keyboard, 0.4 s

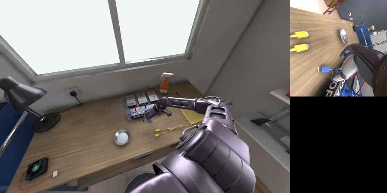R 24 625 376, -17 95 25, -84 0 -54, 25, tips 13 13 91, 13 66 92, 6 36 62, -8 34 55, -18 33 50. Base. Head -39 46. Camera 679, 0 72 69, 100 0 0

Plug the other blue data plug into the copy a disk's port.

> d4 f10 w4 q8 x16 thumb 1 9 -2 index 1 -9 -3 middle 0 0 -1 ring 0 0 -1
